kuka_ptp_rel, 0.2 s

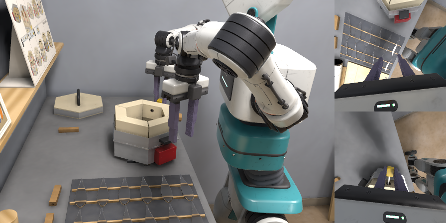R joints 118 71 -112 128 -79 88 -15, 345 -287 1001, 0 1 -100, -94 34 1, 24. L joints 138 41 -111 134 -55 76 32, 278 140 1077, 0 0 -100, -77 -64 0, 53. Torso joints 391. Base. Camera 342 937 1493, -2 -92 -40, -100 -1 7

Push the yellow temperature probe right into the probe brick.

R: PTP_REL {A1 -0.80, A2 -3.12, A3 0.54, A4 -0.62, A5 0.43, A6 -1.12, A7 2.23}
R: GRIP(21.7)
